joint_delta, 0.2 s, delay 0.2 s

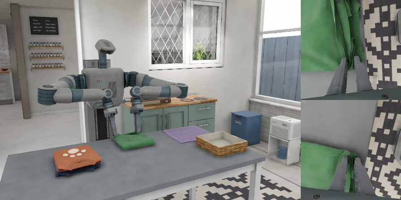R joints 88 31 -97 134 -115 84 18, 490 -72 31, 30 10 -95, -95 7 -29, 16. L joints 80 33 -87 133 64 -91 8, 496 79 31, 29 -11 -95, -96 0 -29, 16. Torso joints 582. Base. Camera 1855 -527 517, -87 45 -19, 46 89 -1

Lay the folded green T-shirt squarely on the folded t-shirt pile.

R499497498517488511519500 L498500498519489493516500 B500500500
